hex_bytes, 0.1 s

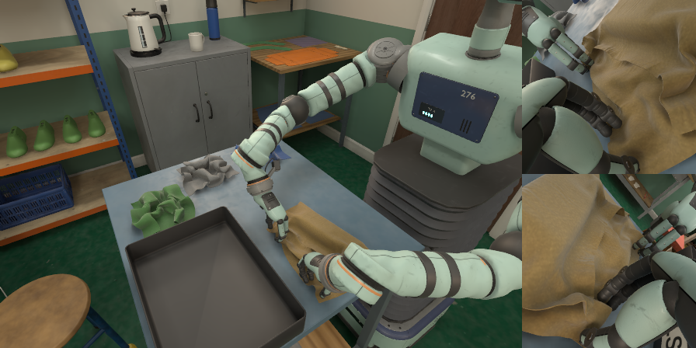R 33 563 501, 0 100 -1, 53 -1 -85, 30, tips 12 15 105, 17 57 106, 3 57 105. L 110 564 355, -1 100 1, 52 2 -85, 31, tips 12 -13 104, 18 -56 106, 4 -57 105. Base. Camera 576, -1 60 80, 100 1 0

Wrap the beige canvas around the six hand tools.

80281080C800800800C0F8008158008007EC8008007EC8008017E2800800800800C108017E180180081E801800814800800800800
